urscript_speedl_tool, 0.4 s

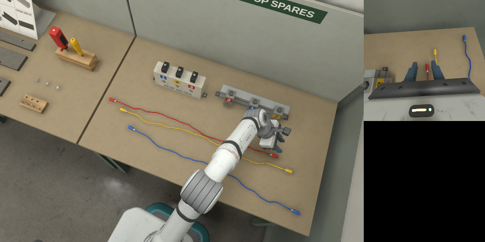R 399 1113 317, 61 76 -23, -34 -1 -94, 36. Camera 1250, 0 93 36, 100 0 0

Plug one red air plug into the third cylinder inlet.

speedl(in_tool([-0.058, -0.001, 0.066, 0.00, 0.00, 0.00]), a=5)
rq_move(171)
